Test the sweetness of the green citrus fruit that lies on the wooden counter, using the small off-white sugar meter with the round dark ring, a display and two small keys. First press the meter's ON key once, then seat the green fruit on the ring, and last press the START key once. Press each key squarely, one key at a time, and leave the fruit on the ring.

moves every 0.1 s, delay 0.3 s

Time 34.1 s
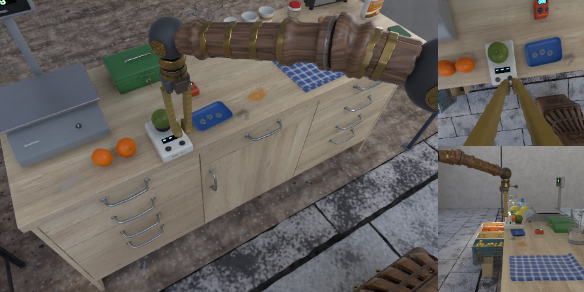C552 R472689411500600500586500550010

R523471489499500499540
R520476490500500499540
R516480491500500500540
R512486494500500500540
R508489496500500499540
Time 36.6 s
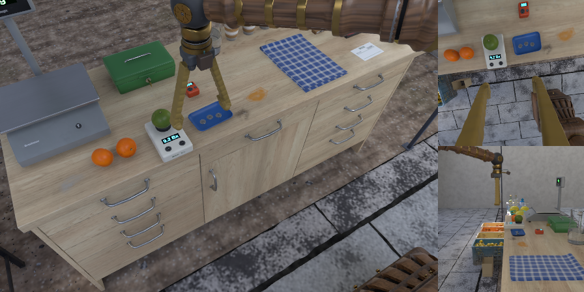C552 R488666403500600500586500550129

done
